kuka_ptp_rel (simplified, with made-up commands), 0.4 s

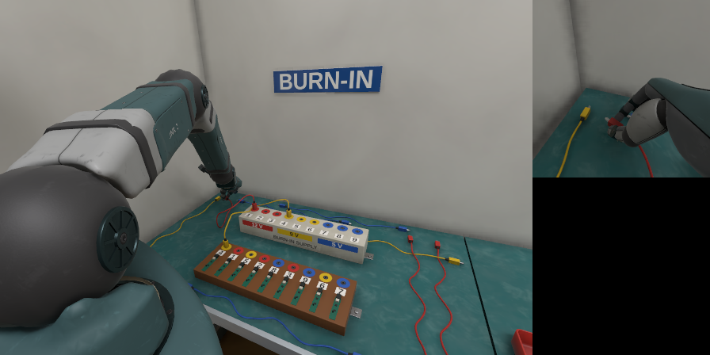R joints -43 72 68 -8 46, 588 537 45, -7 53 -85, 99 13 0, 2, tips 16 35 124, 16 60 125, 6 44 65. Torso joints 713. Base. Camera 62 -236 508, 64 66 -39, 70 -71 -6

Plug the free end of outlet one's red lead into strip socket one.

PTP_REL {A1 -1.32, A2 -4.34, A3 10.06, A4 -5.68, A5 -0.09}
GRIP(0.0)
SET_thumb({thumb_x -0.1, thumb_y 1.5, thumb_z -0.6})
SET_index({index_x -0.2, index_y -1.4, index_z -0.4})
